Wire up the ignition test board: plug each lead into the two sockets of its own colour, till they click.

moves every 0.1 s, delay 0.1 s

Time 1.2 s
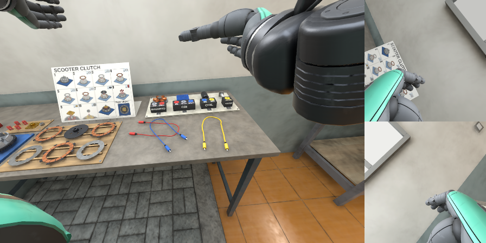C537 R513504325431506572572492569096t515488623i521606624m504606625r487607622l472604602e597483233 L434483349546502589588487455096t515512623i521394624m504394625r487393622l472396602e387547279 E519529

hold
E490505
E465517
E435533
E414543
E413544
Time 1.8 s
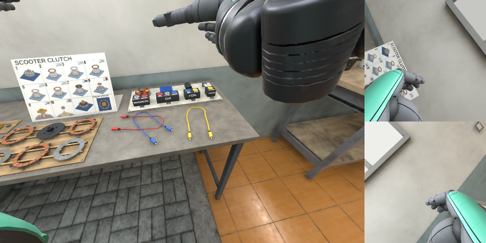C544 R492501326417506556555492583096t515488623i521606624m504606625r487607622l472604602e593481254 L410480333526502596596487474096t515512623i521394624m504394625r487393622l472396602e379545254 E507535

E435533
hold
hold
hold
hold
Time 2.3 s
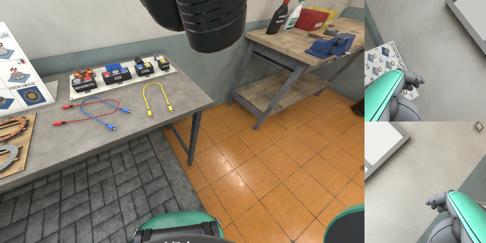C551 R470499323407506536536492593096t515488623i521606624m504606625r487607622l472604602e585478275 L388478312504502600599487496096t515512623i521394624m504394625r487393622l472396602e376542228 E494542

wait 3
B502500504
B509501514
B517503528
B525505542
B531506552
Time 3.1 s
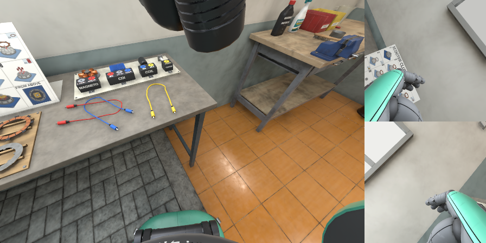C550 R470498323407505536536492593096t515488623i521606624m504606625r487607622l472604602e583478279 L388477311504502600599487496096t515512623i521394624m504394625r487393622l472396602e374542228 E494542

B535507559
B536508563
B536508563
B535507560
B531506553
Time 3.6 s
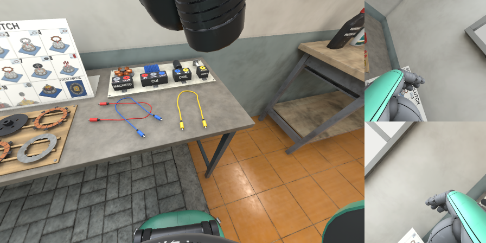C551 R470499323407506536536492593096t515488623i521606624m504606625r487607622l472604602e585478275 L388478312504502600599487496096t515512623i521394624m504394625r487393622l472396602e375542228 E494542

B525505543
R501499498 L501499498 B518504531
B510502517
hold
hold
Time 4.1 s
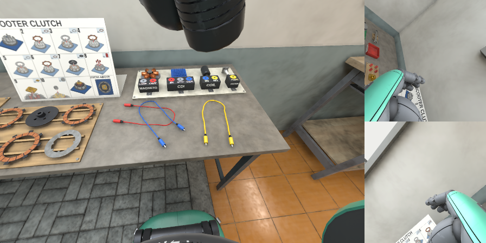C551 R470499323407506536536492593096t515488623i521606624m504606625r487607622l472604602e585478274 L388478312504503600599486496096t515512623i521394624m504394625r487393622l472396602e376542227 E494542

hold
hold
hold
hold
hold
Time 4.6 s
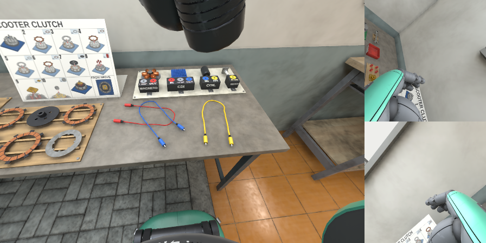C551 R470499323407506536536492593096t515488623i521606624m504606625r487607622l472604602e585478275 L388478312504502600599487496096t515512623i521394624m504394625r487393622l472396602e376542228 E494542

hold
hold
Li499500500m500507500r500502500
Li497500500m500533494r500520501l501508504
Li495500500m501556473r501552487l503537506
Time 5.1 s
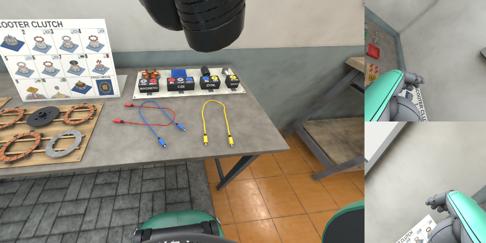C551 R470499323407506536536492593096t515488623i521606624m504606625r487607622l472604602e585478275 L388478312504502600599487496096t515512623i521394624m504395625r487393622l472396602e376542228 E494542

Li495500500m502552457r502563458l507561486
Lm502529460r502543447l506555457
Lm501509477r502515460l505528453
Lm501502491r501502485l501504471
Lm500500494r500500498l500499491
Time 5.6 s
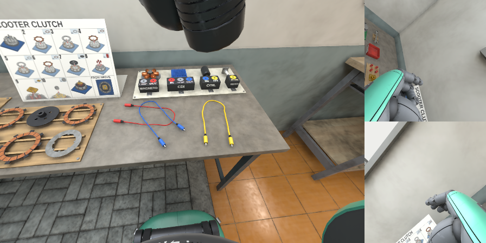C551 R470499323407506536536492593096t515488623i521606624m504606625r487607622l472604602e585478275 L388478312504502600599487496072t515512623i515395624m506456580r490460572l479462570e376542228 E494542

Lr500500498l500499497
Lr500499497
Lr500500498l500500499
Lr500500498
hold
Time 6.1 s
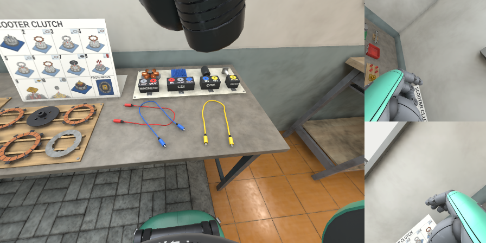C551 R470499323407506536536492593096t515488623i521606624m504606625r487607622l472604602e585478275 L388478312504502600599487496072t515512623i515395624m506456574r490460566l479461560e376542228 E494542

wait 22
R499500497498498501500 Lt500496501i500510502
R497500493495497502500e505507505 Lt500490501i500515501
R494501488491494503500e507512508 Lt500489501i500516497
R491502484488491504500e508510506 Lt500488500i500512491
R490502481487489505500 Lt500490496i501512484
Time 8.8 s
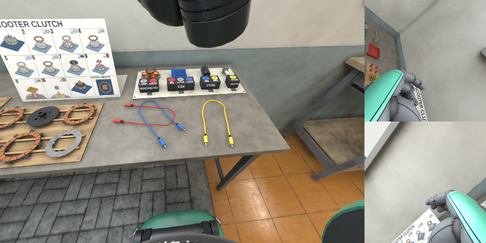C551 R468499319405506531531500595096t515488623i521606624m504606625r487607622l472604602e587481277 L388478312504502600599487496056t515504624i515410625m506456574r490460566l479461560e376542228 E494542

R489502479486489505500 L501500500t500488488i501511486
R489503479485489505500 L503503500500502501500t500488483i501510491
R489502480485489505500 L505507499499505503500t500491486i501510497
R489503480485488505500 L510513500499509505500t501490492i501505499
R489503480485488505500e502504502 L515518500499513507500t501489497i500505500
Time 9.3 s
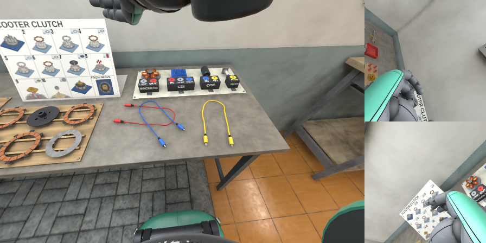C551 R461500307400502508509531595096t515488623i521606624m504606625r487607622l472604602e590485279 L390480311509503600599490491027t516484608i517429607m506456574r490460566l479461560e377549230 E494542

R489502480485489505500 L517522499498515508500t500496499i500503499
R488502479486489505500 L518523498498516509500t500490497i502513495m500500498r500500498l500500498
R488503479486488505500 L518523498499516509500t500501500i500501500m500500501r500499500l501500500
R489503480485488505500 L518523499499516509500t501498501m500500501r500500501
R489504480485489506500e497507508 L519523500498516509500t501496499i500502500m500500501r499500500l501500500
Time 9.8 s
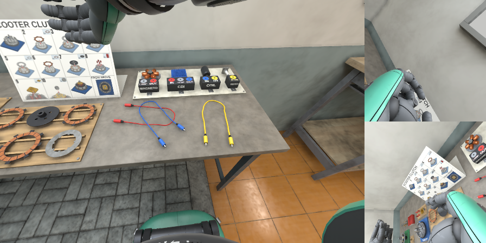C551 R456502296401493490488554584096t515488623i521606624m504606625r487607622l472604602e590487281 L399491311533509594594503466011t516473605i518438605m506456573r490460565l479461559e385567232 E494542

R488504479485489506500e495507509 L520523500498516509500t502485495i503514494m500500497r500500497l500500498
R489503479485489505500e495509510 L519523500498517509500t500499500i500500501m500501500r500500499l499500500
R491500481486489506500e496511511 L519523500498517509500t500504502i499493503m500500501r500500501l500500501
R496495486486490507500e501511508 L519523500498516509500r500500502
R503489491486490509500 L520523500499516509500i499495501
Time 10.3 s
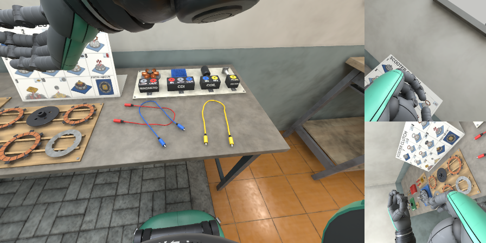C551 R450502284406477474466572561096t515488623i521606624m504606625r487607622l472604602e587492286 L411504311558520579578516439007t517470605i518437607m506457574r490460565l478461559e394580229 E494542

R509482495487491510500 L520523500498517509500
R512478498487492511500 L520523501498517509500t500501500
R512477499487492512500 L520523500498516509500
R512477498487492512500 L520523500498516509500
R512477498487492511500 L520523501498517509500
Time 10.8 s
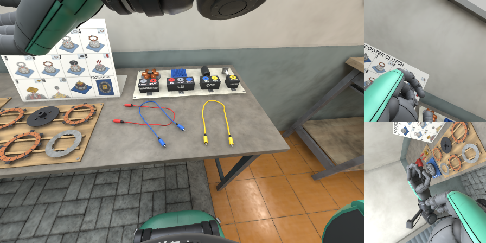C551 R455492281417453469444576534096t515488623i521606624m504606625r487607622l472604602e592498287 L422518310574533558553525419014t517474606i517433608m506456574r490460566l479461560e399586225 E494542

R513477498487492511500e508510500 L520523501499517509500
R512477498486492512500e506518506 L520522500499516509500
R512477498486492512500e504519507 L521522500498516509500
R512477498487492512500e502518507 L521523501498516509500
R512477498487492511500e501520508 L520523501498516509500
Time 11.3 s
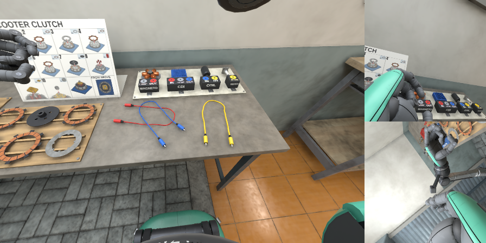C551 R462477280436428475425566502096t515488623i521606624m504606625r487607622l472604602e596506289 L435532310581550530517529406014t517474606i517433608m506456574r490460566l479461560e400586224 E494542

R512476498487492511500e497520509 L521522500498516509500
R512476497486492512500e496521510 L521522500498516509500
R512476497487492512500 L521522501499516509500
R512478498487493512500 L521523501498516509500
R515479501487493512500 L522522500498516509500
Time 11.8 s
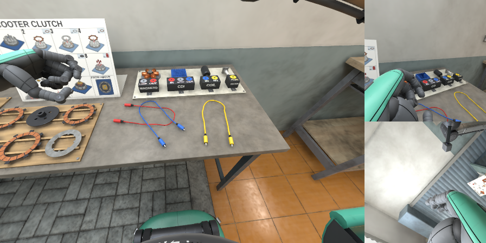C551 R469464279454412486415548478096t515488623i521606624m504606625r487607622l472604602e595514293 L445544309578562506487526404014t517474606i517433608m506456574r490460566l479461560e398584227 E494542

R518483506486494512500 L522523500499516509500
R523489514487496513500 L522523500499516509500
R528494521487497514500e509517497 L522523501498516509500
R531497525487498514500e512516494 L522523501498516509500
R531498526487499514500 L522524500499515508500
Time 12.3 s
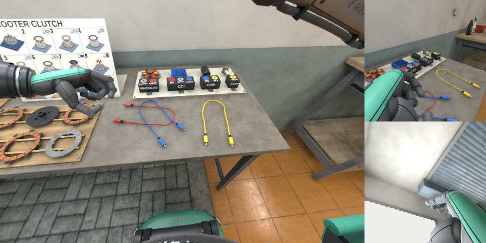C551 R482456287478403509410516460096t515488623i521606624m504606625r487607622l472604602e597524293 L458558309562576479452516414014t517474606i517433608m506456574r490460566l479461560e396580237 E494542

R531498527487499514500 L520526499499513508500
R531498527486498514500 L517529500499512507500
R531497527486498514500 L516530500499512506500
R531498527487499514500e507509494 L516530500499511506500
R531497527487499514500 L515529499500510506500
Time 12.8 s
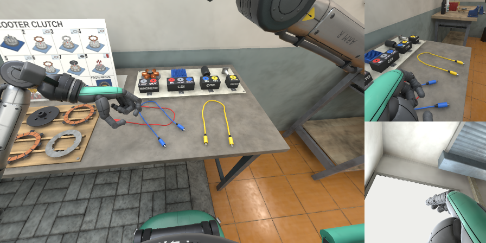C551 R498455302500405532411486457096t515488623i521606624m504606625r487607622l472604602e601531290 L466573309546582465432507427014t517474606i517433608m506456574r490460566l479461560e399580243 E494542

R532497526487499514500 L513527500500509505500
R532497526486499514500 L510520500500507504500
R531496527486499514500 L507512500500504503500
R531496527487499514500e504502497 L503505499
R532496526487499515500e504500497
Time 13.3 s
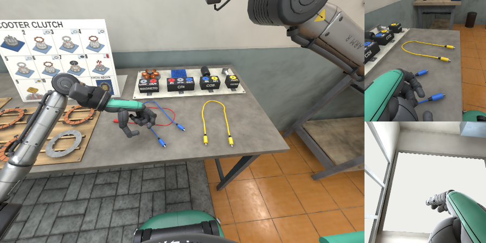C551 R518454320523421557421451465096t515488623i521606624m504606625r487607622l472604602e605536287 L472586309533585458422500438014t517474606i517433608m506456574r490460566l479461560e403582247 E494542

R532497525487499514500e504501496 L500500500500500500500
R531501525486499514500e504502496
R531511522486500514500e506504494
R530520519486502513500
R530528516486503512500
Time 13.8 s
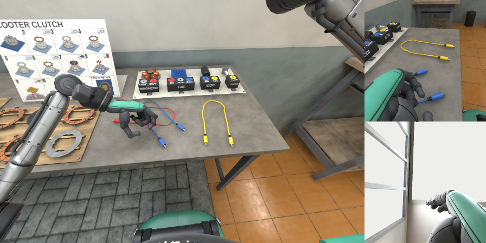C551 R536457334540447575437425480096t515488623i521606624m504606625r487607622l472604602e608537284 L472586309533585458422500438014t517474606i517433608m506456574r490460566l479461560e403582247 E494542

R530533514486503513500
R529534513485503513500
R529534514485504512500
R529535515485504512500e509503488
R530535515486504513500e510501487
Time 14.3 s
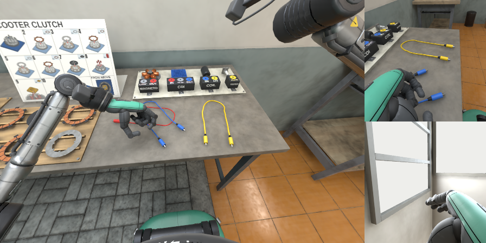C551 R551474342552476582453412504096t515488623i521606624m504606625r487607622l472604602e613541279 L472586309533585458422500438014t517474606i517433608m506456574r490460566l479461560e403582247 E494542

R530534514486504513500
R530533514485504512500
R530534515485504512500
R531535516485504513500
R531534516485503513500
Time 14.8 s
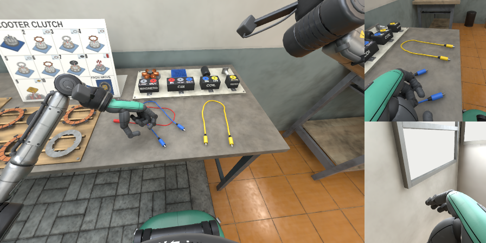C551 R567495350559511580475408531096t515488623i521606624m504606625r487607622l472604602e618542271 L472586309533585458422500438014t517474606i517433608m506456574r490460566l479461560e403582247 E494542

R530534515485503512500
R529533515486503512500
R527530514488503511500e505494490
R520522510491503508500e504494493
R513513506494502505500
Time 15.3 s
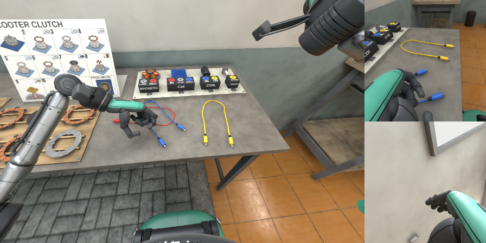C551 R584516359557547568499418557096t515488623i521606624m504606625r487607622l472604602e623540263 L472586309533585458422500438014t517474606i517433608m506456574r490460566l479461560e403582247 E494542

R506506503
R501502501499500501500
hold
R500499499
hold
L505503500
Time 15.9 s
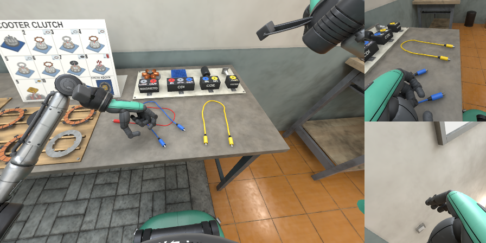C551 R587519360556551565502421561096t515488623i521606624m504606625r487607622l472604602e623540263 L472586309533585458422500438014t517474606i517433608m506456574r490460566l479461560e403582247 E494542

L511507500
L518513499500499500500
L523517499500498500500
L522517499
L518516499500499500500
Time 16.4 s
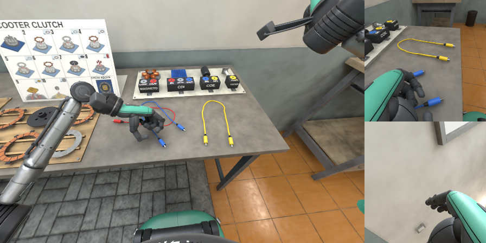C551 R587519360556551565502420561096t515488623i521606624m504606625r487607622l472604602e623540263 L481592309534585458422500437014t517474606i517433608m506456574r490460566l479461560e407585247 E494542

L511515498
L505513498
L501510498
L500508499
L500506500
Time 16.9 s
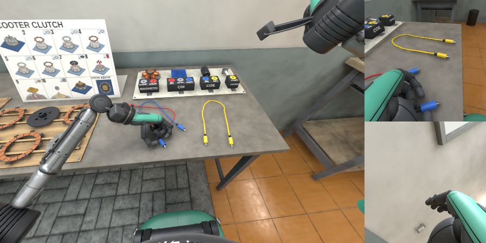C551 R587519360556551565502420561096t515488623i521606624m504606625r487607622l472604602e623540263 L485599308534585459423500436014t517474606i517433608m506456574r490460566l479461560e409587246 E494542

L500505500
hold
hold
hold
L499501499t500497500i500502500
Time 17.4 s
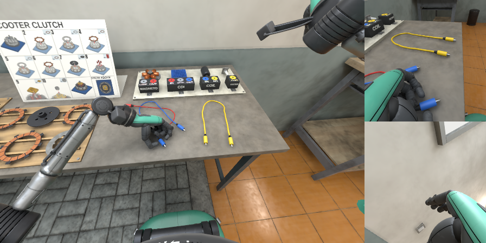C551 R587519360556551565502420561096t515488623i521606624m504606625r487607622l472604602e623540263 L485601308534585459423500436014t517474606i518433607m506456574r490460566l479461560e409587245 E494542

Lt500495500i500505500
L499501499
L499501499i500504500
Lt500498500i501504500
Li501504500
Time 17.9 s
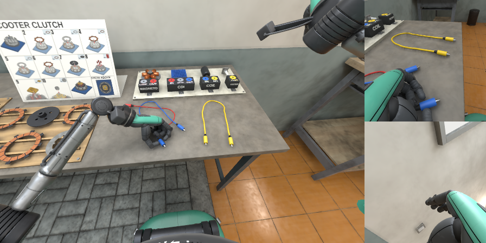C551 R587519360556551565502420561096t515488623i521606624m504606625r487607622l472604602e623540263 L484601308534585459423500436008t518469606i518437607m506456574r490460566l479461560e409587245 E494542

Lt500498500i501504500
Lt499497500i500504500
Li500504500
Lt500501500i499500500
Lt500495497i501505497m500500498r500500498l500500499
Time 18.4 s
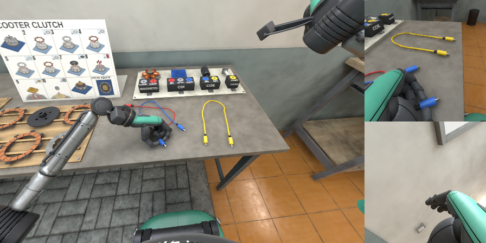C551 R587519360556551565502420561096t515488623i521606624m504606625r487607622l472604602e623540263 L484601308534585459423500436003t518467607i518442608m506456574r490460566l479461560e409587245 E494542

L499499500t501489494i502510494m500500497r500500497l500500497
L499496500t502485492i503513492m500500497l501500497
L499490502t501488495i502511494m500500497r500500497
L500485504502500501500t501492497i502508496m500500497r500500497l501499497
L503480509505500503500t500495499i501506498m500500497
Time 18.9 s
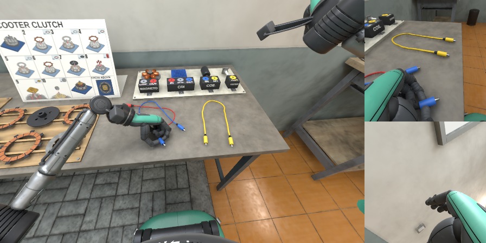C551 R587519360556551565502420561096t515488623i521606624m504606625r487607622l472604602e623540263 L484598308534585459423500436001t518465605i519443607m506456570r490460563l479461557e409586246 E494542

L505476515508501505500m500500497r500500497
L508471521511502507500t501494497m500500497r500500497l500500498
L511468525514502509500m500500497l500500498
L513467526516502510500
L513468527516502510500t501493497i502507496m500500497r500499498l500499498
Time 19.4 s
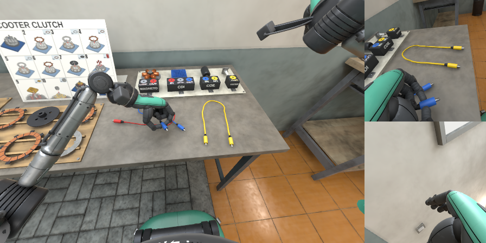C551 R587519360556551565502420561096t515488623i521606624m504606625r487607622l472604602e623540263 L487584319521595476421502439001t518466606i518443608m506456566r490460559l479460553e413579262 E494542

L513471528516502509500m500499498
L513476529516502509500m500499498
L513484530516502510500t501492496i501509495r499499499l500499499
L514491531516502510500t501490495i501510494
L515495532516502509500t501488494i501511493r500498499
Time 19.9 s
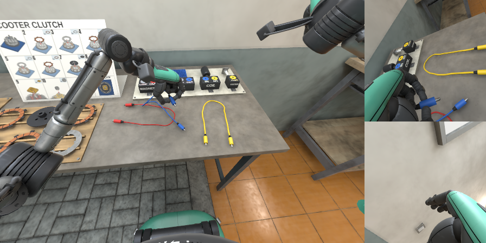C551 R587519360556551565502420561096t515488623i521606624m504606625r487607622l472604602e623540263 L493572335504600501418504442002t518466606i520443608m506455563r490459557l478459551e419570274 E494542

L515497533517502509500t502487493i502512492
L515499533517502510500t502486493i503514492
L515499533516502510500
L515499533516502509500
L514500533517502509500i503513492
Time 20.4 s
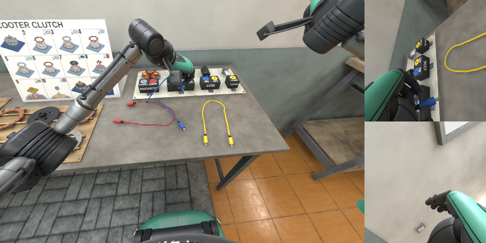C551 R587519360556551565502420561096t515488623i521606624m504606625r487607622l472604602e623540263 L500570354486594530416504447001t518465606i519443607m506455563r490457556l478458551e427563282 E494542

L514500533517502509500
L515500533516502509500
L515501533516502510500
L513502532516502510500
L510505531516502509500
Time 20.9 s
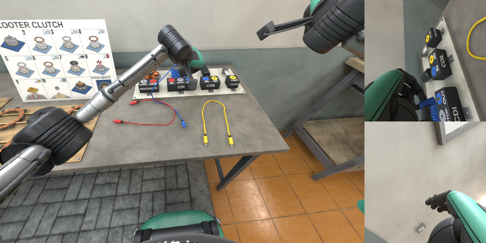C551 R587519360556551565502420561096t515488623i521606624m504606625r487607622l472604602e623540263 L508569375469575558413502451001t518465606i519443607m506455563r490457556l478458551e439557287 E494542

L507511528515502508500
L503515524514503508500
L500517520512502507500
L499514515509501505500
L499509509506501503500
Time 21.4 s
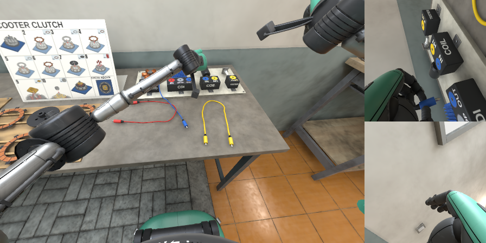C551 R587519360556551565502420561096t515488623i521606624m504606625r487607622l472604602e623540263 L509574389461554575411500454001t518465606i519443607m506455563r490457556l478458551e445558287 E494542

L499504504503501501500t501488494i502512493
Lt501492497i502508496
Lt501495498i500506497
Lt502494497
hold
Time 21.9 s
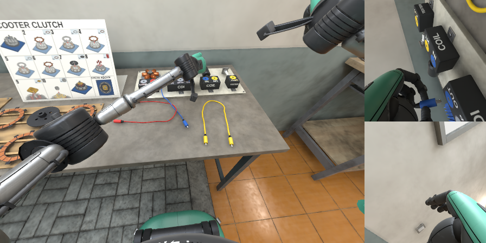C551 R587519360556551565502420561096t515488623i521606624m504606625r487607622l472604602e623540263 L509576391461550577411500455002t517466606i520443608m506455563r490457556l478458551e445558287 E494542

hold
hold
hold
hold
L497502500
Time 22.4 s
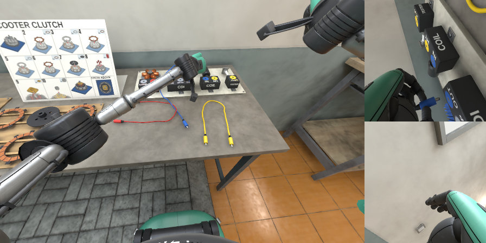C551 R587519360556551565502420561096t515488623i521606624m504606625r487607622l472604602e623540263 L509576391461550577411500455002t518466606i519443608m506455563r490457556l478458551e445558287 E494542

L494505499
L495506499
L499505500
L500504500
L500503500
